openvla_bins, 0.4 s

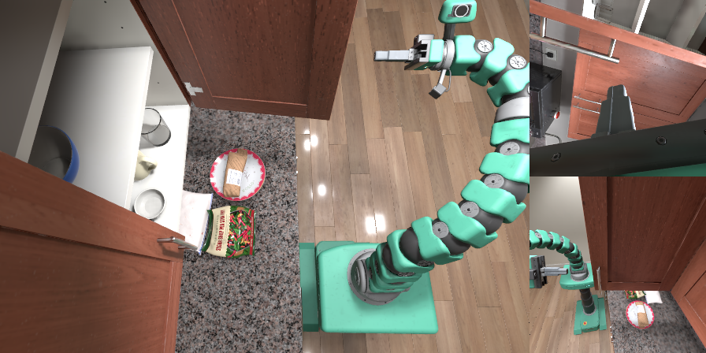R 274 -287 733, -99 -5 14, -14 17 -97, 0. Camera 2186, -8 -33 -94

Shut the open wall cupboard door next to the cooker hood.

65 119 115 128 100 123 0
